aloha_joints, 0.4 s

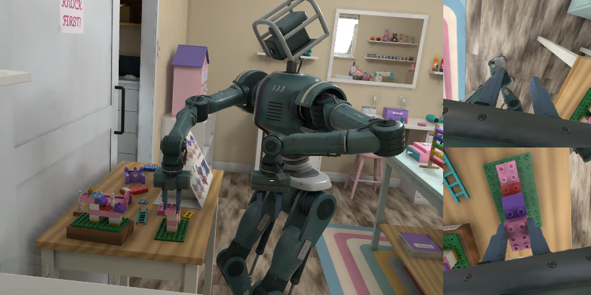R joints 80 -14 -103 40 -88 82 -4, 508 78 102, -7 -8 -99, -86 52 2, 30. L joints 68 83 -85 132 -103 80 108, 304 324 153, -1 1 -100, 85 -53 -1, 42. Torso joints 424. Base. Camera 1020 1299 638, -47 -85 -24, -88 47 8
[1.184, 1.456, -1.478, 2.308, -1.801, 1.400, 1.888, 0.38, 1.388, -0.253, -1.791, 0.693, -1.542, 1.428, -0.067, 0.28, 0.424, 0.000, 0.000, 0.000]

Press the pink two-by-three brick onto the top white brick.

[1.184, 1.456, -1.478, 2.308, -1.801, 1.400, 1.888, 0.38, 1.372, -0.256, -1.798, 0.682, -1.549, 1.413, -0.072, 0.00, 0.424, 0.000, 0.000, 0.000]
